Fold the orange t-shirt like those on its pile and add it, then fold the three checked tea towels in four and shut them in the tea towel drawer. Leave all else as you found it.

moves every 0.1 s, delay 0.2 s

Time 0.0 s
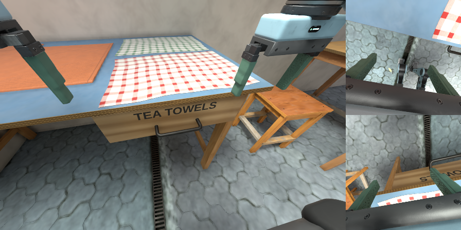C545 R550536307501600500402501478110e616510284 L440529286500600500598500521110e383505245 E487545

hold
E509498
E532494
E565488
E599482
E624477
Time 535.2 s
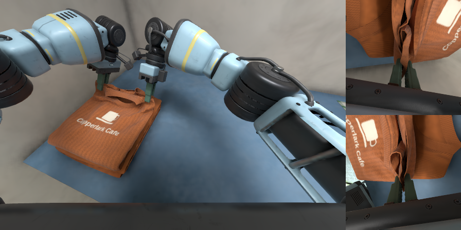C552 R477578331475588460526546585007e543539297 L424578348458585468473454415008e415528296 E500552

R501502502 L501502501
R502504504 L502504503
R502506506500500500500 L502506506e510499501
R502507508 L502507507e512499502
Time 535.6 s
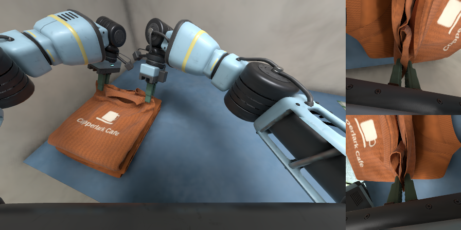C552 R478579331475588460526546585007e543539297 L424579348458585468473454415008e416528296 E500552

R502508507501500500500e494501499 L502507507501500500500
R502508507 L502508507
R502508506501500500500 L502508507
R502513505501500499500 L502513505500500500500
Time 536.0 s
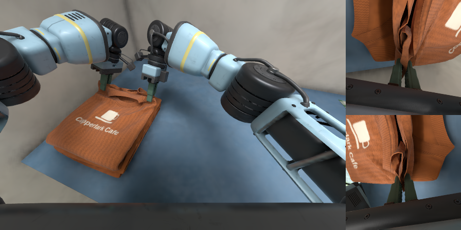C552 R478581334475589461527545585007e541540296 L425581351458585468473455415008e420528297 E500552

R501508505 L501508504501500500500
R501506503 L501506502
hold
L500502501
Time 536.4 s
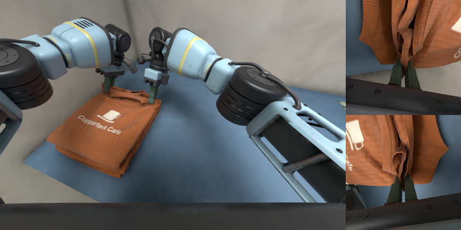C552 R479585336475589462527544586007e538540296 L426585353458585469473456414008e423530298 E500552

hold
hold
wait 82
R498499496500500500517 L499499497501500500516
R497497493 L498498494501500499500
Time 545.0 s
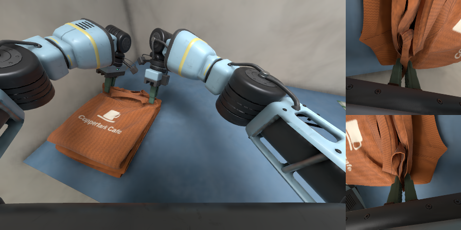C552 R479586337475589462527544586007e538541296 L426586353458585469473456414008e424531298 E500552

R498498494 L497498494
R499499497501500500500 L499499498
R500500501503500499500 L501500501503500499500
R501501504505500498500 L502500503506500498500
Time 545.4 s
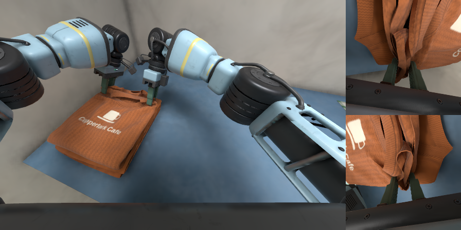C552 R478585335475589462527544586024e541541296 L425585351458586470473457414025e420529297 E500552

R501501505508500498500 L501500505508500498500
R502501507510500497500 L501501507510500497500
R503501509511500497500 L502502509511500496500
R502501509511500496500 L503502509511500496500
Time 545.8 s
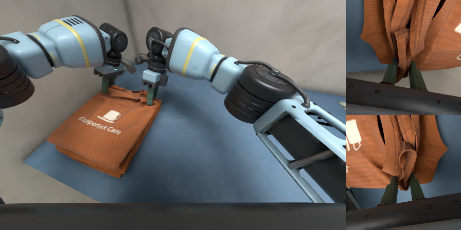C552 R479585336478593471528535590024e544541297 L426585353461589478472466410025e416528296 E500552

R502501508511500496500 L503502509511500497500
R503502509511500497500 L503502509511500497500
R504502510511500497500 L503502509511500496500
R503502510511500497500 L503502510511501496500
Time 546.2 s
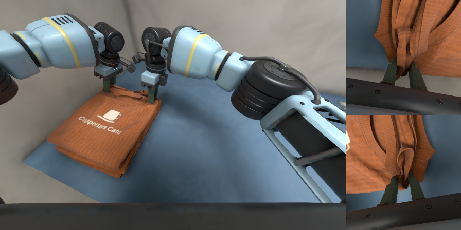C552 R480586340484598487530518594024e547538298 L427586357465594493471482406025e410526294 E500552

R503502511512500497500 L503501512512501496497
R504501513512500496500 L504501513512500496509
R505501515511500496500 L505501515511500497500
R504501515511500497500 L505501516511500497500
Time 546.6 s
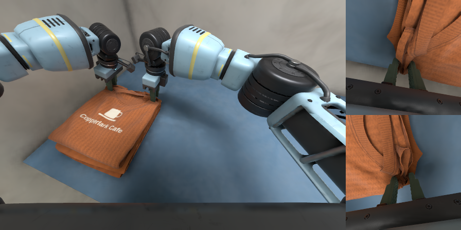C552 R482587344488599503530500595024e550537298 L428586361471595510470500405022e404526292 E500552

R504500515510500497500 L505500515510500496500
R504497514509500497500 L504498514510500497500
R504492511508500497500 L503493511509500498500
R503487508507500498500 L502487509507500498500
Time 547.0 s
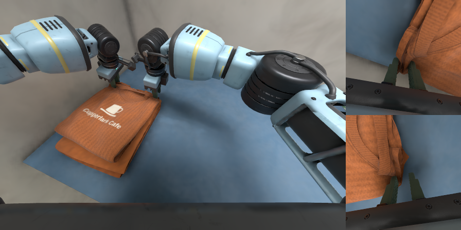C552 R483586351493598519529484594024e551535298 L430586367476594524471516406024e402527291 E500552

R501484505 L501483505
R500484502502500500500 L501484501
R500485500 L501485500
R500485499 L499485499501500500500
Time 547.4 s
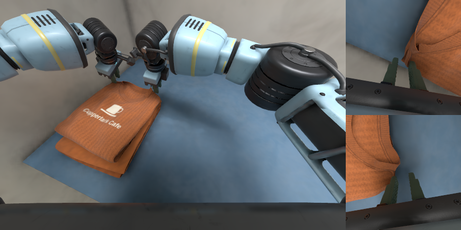C552 R484581354495596526529476593024e551532298 L431581371477592531471524407024e401525290 E500552

R500484498 L499484498
R499484497 L499485497500500500500
R499487497 L499488497
R499492497 L499492498e499492497
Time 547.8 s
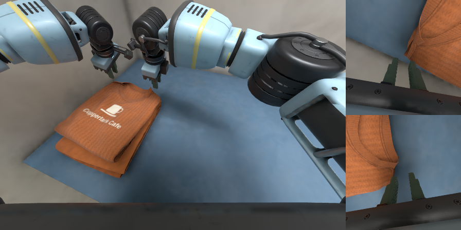C552 R484574353495596527529475592024e551528298 L431574370478592532471525408024e400523289 E500552

L500495499e499494497
hold
R500500500
hold
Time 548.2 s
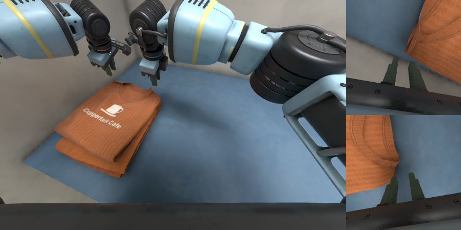C552 R484571352495596527529475592024e551526297 L431571369478592532471525408024e400520288 E500552

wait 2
L501504504501501500496
L503507510502502501487
L504511514503502502500
L505513516503502503496
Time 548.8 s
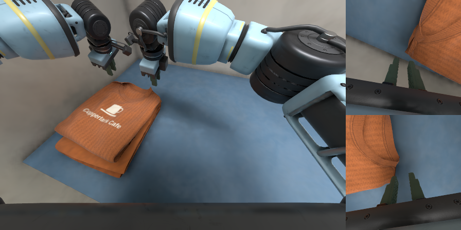C552 R484571352495596527529475592024e551526297 L431572370478592533470526408013e400520289 E500552

L503516515503502503500
L503517512503502502500
L500519510
L500521508
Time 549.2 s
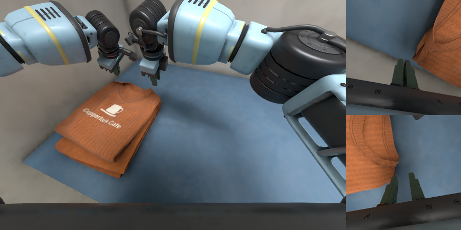C552 R484571352495596527529475592024e551526297 L433578377475589537466528410003e404524291 E500552

L499523506
L499523503
L498519499499500501500e502507502
L496515495498500501500e499503500
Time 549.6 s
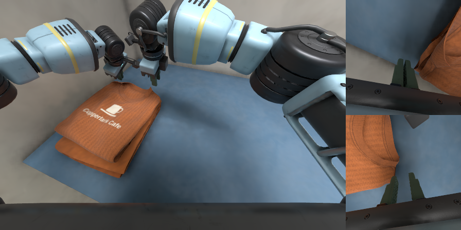C552 R484571352495596527529475592024e551526297 L432587380475589538466529411003e407529293 E500552

L494508489497500501500e492499496
L491503483496500501500
L491500482497500501500
L493498486498500501500
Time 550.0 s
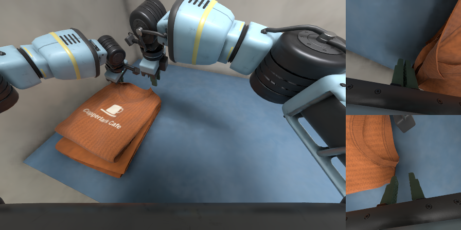C552 R484571352495596527529475592024e551526297 L431593376474590535465525410003e406531293 E500552

L496500491
hold
hold
hold
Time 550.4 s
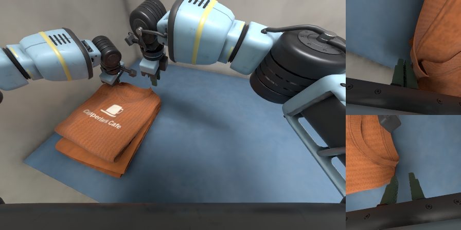C552 R484571352495596527529475592024e551526297 L428592372473590533465523409003e401530291 E500552

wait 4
L503501506
L507501513
L509497518502501499500
L510491517504501499500
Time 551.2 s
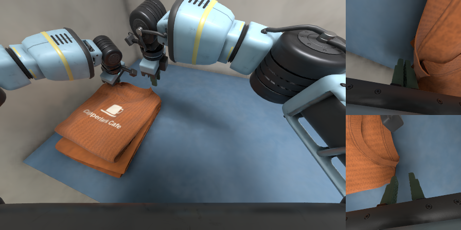C552 R484571352495596527529475592024e551526297 L429592373473590533465523409003e402530291 E500552

L508482512504500498500
L507474506503500498500
L505472501502500499500e500485499
L504473498e500484497
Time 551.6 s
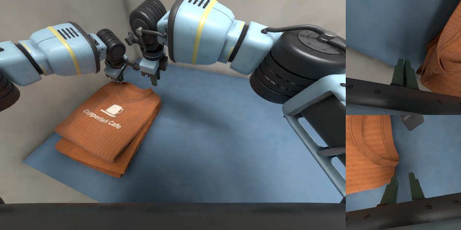C552 R484571352495596527529475592024e551526297 L432587379475589537465527410003e407530293 E500552

L503473496e500485498
L503474494e498486496
L502479495
L500485495
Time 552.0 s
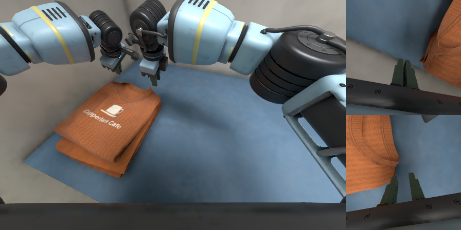C552 R484571352495596527529475592024e551526297 L434575378475589538465529411003e407524293 E500552

L500492497
hold
hold
hold
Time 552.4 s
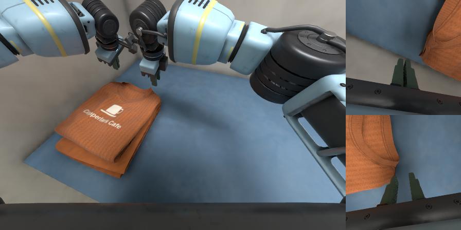C552 R484571352495596527529475592024e551526297 L435570376475589538465529411003e406520291 E500552

hold
B498498500
B490494498
B480487496
B470480494
B461474492
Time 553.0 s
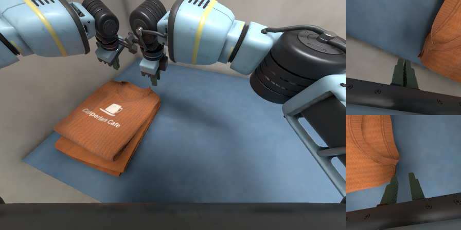C552 R484571352496596527529476593024e551526298 L435570376475589538465528411003e406520291 E500552

B455470491
B451468490
B449467490
B449467490
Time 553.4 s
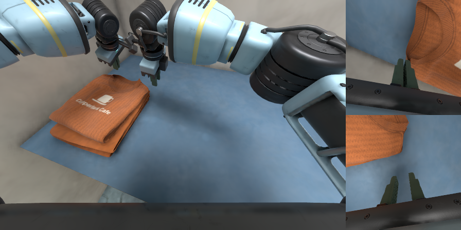C552 R484571352495596527529475593024e549526300 L435570376475589538465528411003e404520294 E500552

L500500500 B452468490
B457472491
B464476492
B473482494
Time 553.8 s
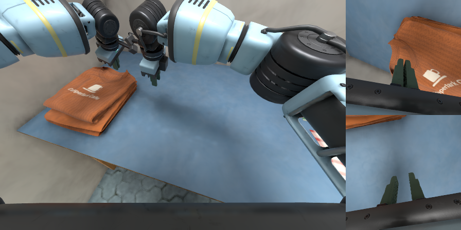C551 R484571352495596527529475592024e549526300 L435569377475589538465529411003e404520294 E500552

L499501501500500500500 B483489497
L499502502
hold
hold
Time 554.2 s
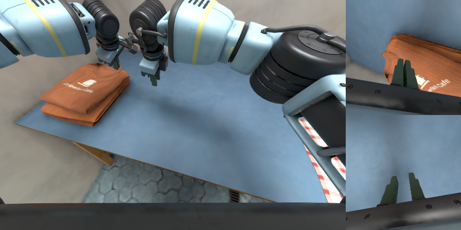C551 R484571352495596527529475592024e551526298 L435569377475589539465529411003e405520292 E500552

hold
hold
hold
hold
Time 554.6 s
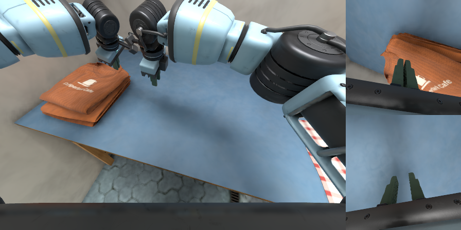C552 R484571352495596527529475592024e551526297 L435570377475589538465529411003e406520291 E500552

hold
L491497494501500499506
L481494488503500497511
L469492482505501495500
L463492477505501494507
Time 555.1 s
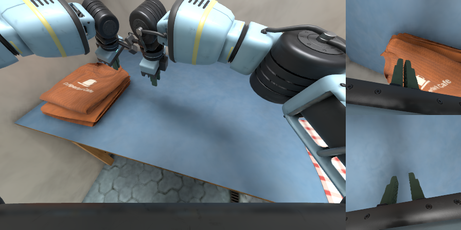C552 R484571352495596527529475592024e551526297 L433569376475589539465529411008e404520290 E500552

L461492475506501493500
L462494474506501493506e454503462
L462496473506501494500
L463497472506501494505
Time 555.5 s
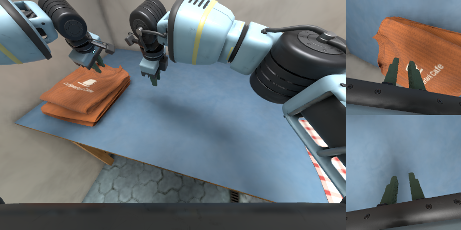C552 R484571352495596527529475592024e551526297 L419566367483587546467539414021e384521278 E500552

L463499472506501494500
L463500471506501494504
L462503468506502494500
L461505466506503494504
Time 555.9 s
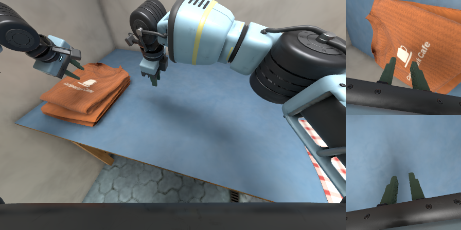C552 R484571352495596527529475592024e551526297 L403565355492583555470550419032e367525260 E500552

L462508467507502494500
L466510469507502494500
L474515474507502495500
L481520479507502496500
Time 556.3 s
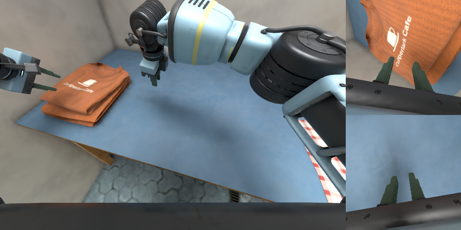C552 R484571352495596527529475592024e551526297 L387567341501578563472561425040e356534237 E500552

L488523487505501497500
L494522493503500498503
L498515497502500499500
hold
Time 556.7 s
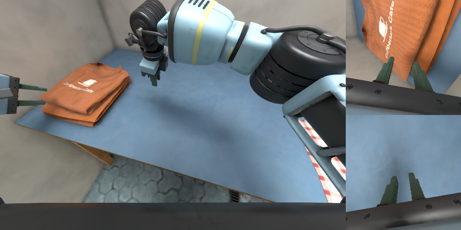C552 R484571352495596527529475592024e551526298 L378574332507571570475569432040e353540220 E500552

hold
hold
hold
hold
hold
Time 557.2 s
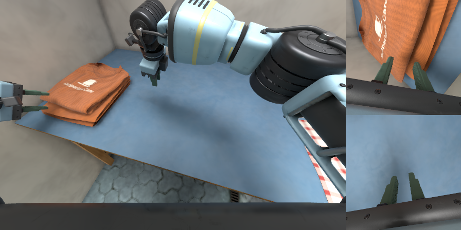C552 R484571352495596527529475592024e551526297 L377578331508570571476571434043e353540217 E500552

hold
L500500501
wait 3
L501501501
L501502503
L501503504
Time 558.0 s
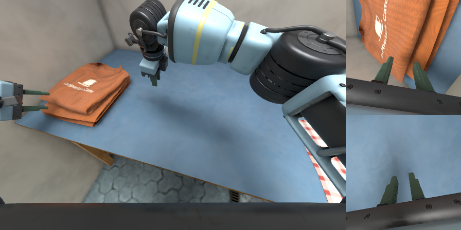C552 R484571352495596527529475592024e551526297 L377578331508570571476571434043e353540218 E500552

L502504504500501499500
L502504504
L501504504
L501504504499500500500
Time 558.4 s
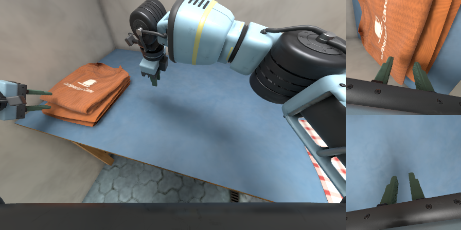C552 R484571352495596527529475592024e551526297 L378579333509570571476571434043e353540219 E500552

L501505504
L502505503500501499500
L501505503500501499500
L501505503
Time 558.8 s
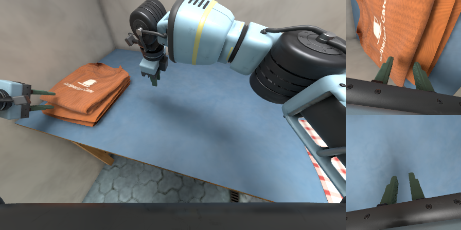C552 R484571352495596527529475592024e551526297 L378581335509570571476570433043e353540222 E500552

L501505503
L501505503
L501505502
L501505502500501499500
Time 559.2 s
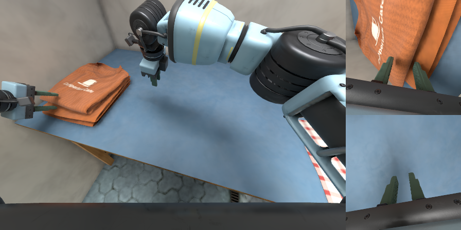C552 R484571352495596527529475592024e551526297 L379583336510570571476571433043e353540223 E500552

L501505502
L501505502
L500500500
hold
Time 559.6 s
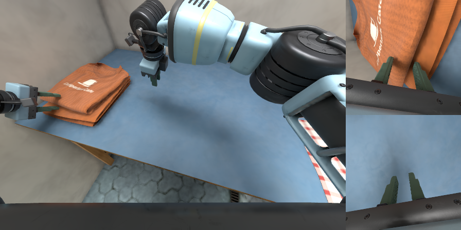C552 R484571352495596527529475592024e551526298 L379585337511570571476571434043e353540224 E500552

hold
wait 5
L501501501
L501503503
L502504505
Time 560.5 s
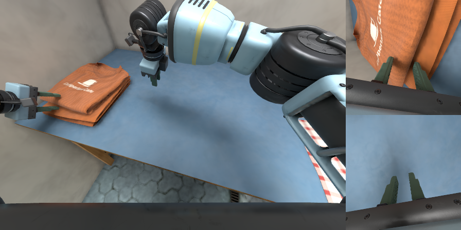C552 R484571352495596527529475592024e551526297 L379585336511570571476571434043e353540224 E500552

L502505506
L503505508
L502504508
L502503507
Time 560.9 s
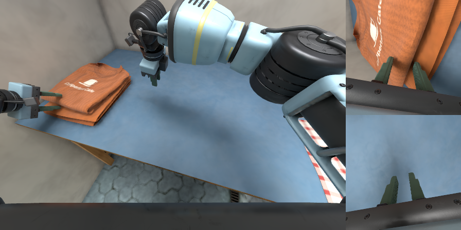C551 R484571352495596527529475592024e551526298 L380585338511570571476571434043e353540226 E500552

L502503505500499500492
L501504502
L500504500500500501492
L499505498
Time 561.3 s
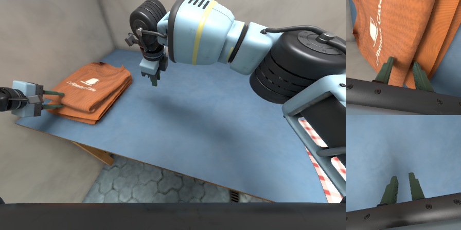C552 R484571352495596527529475592024e551526297 L381586340511570570476570433035e354539228 E500552

L499504497500500500490
L498505496500500500490
L498504497500500500495
L498505496500500500500
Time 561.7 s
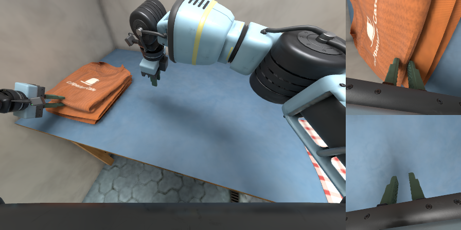C552 R484571352495596527529475592024e551526297 L380588339511570570476570433017e354540228 E500552

L498504496500500500495
L498505496499500500495
L499503497
hold
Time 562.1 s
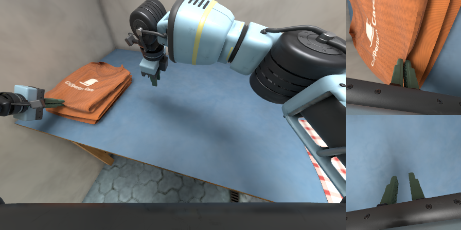C552 R484571352495596527529475592024e551526297 L380589338511570571476571434004e353540226 E500552

hold
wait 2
L498503496
L497504493
L496504492
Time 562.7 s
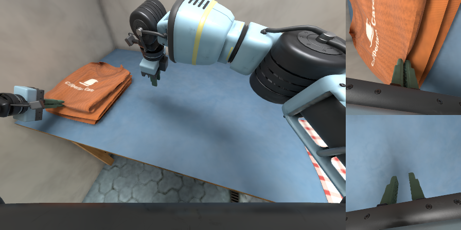C552 R484571352495596527529475592024e551526297 L380589338511569571476571434004e353540226 E500552

L496503492498500500500
L497500493
L498496495
L499495496499499500500
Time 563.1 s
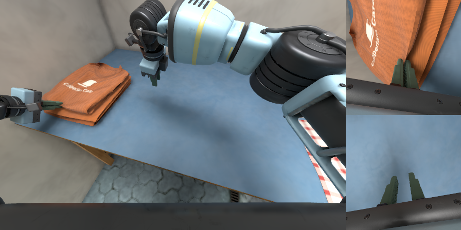C552 R484571352495596527529475592024e551526297 L379589336511570571476571434004e353540223 E500552

L499496496500498500500
L500499496500497500500
L501500495
L502500494500498500500
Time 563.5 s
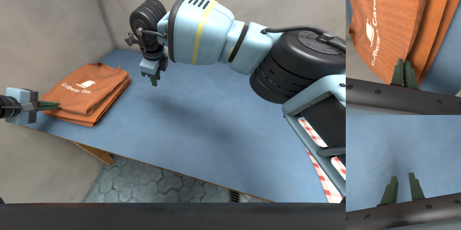C552 R484571352495596527529475592024e551526297 L378588334510570570477570433004e353540221 E500552

L502500492500497500500
L504500491500497500500
L505500491500497500500
L506500490500497500500
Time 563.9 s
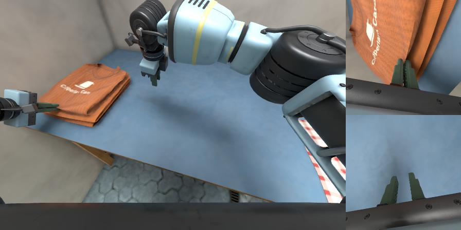C552 R484571352495596527529475592024e551526297 L379588331508570571479570432004e353540219 E500552

L506500490
L505500491499498500500
L504500494
L502500497
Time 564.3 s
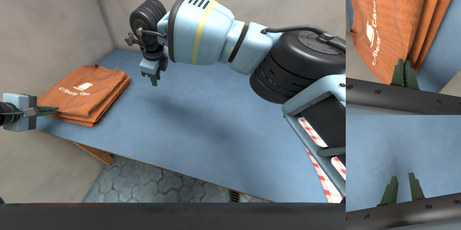C552 R484571352495596527529475592024e551526297 L381588327505570571482571431004e353541216 E500552

hold
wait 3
L501500499
hold
hold
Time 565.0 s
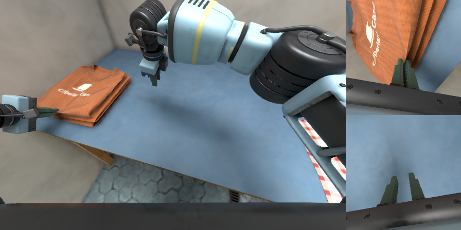C552 R484571352495596527529475592024e551526297 L382588325504571571483570431004e353541215 E500552

L500500499
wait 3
L501497503500500500516
R501500500 L501494504500500500520
R505500498 L501488498
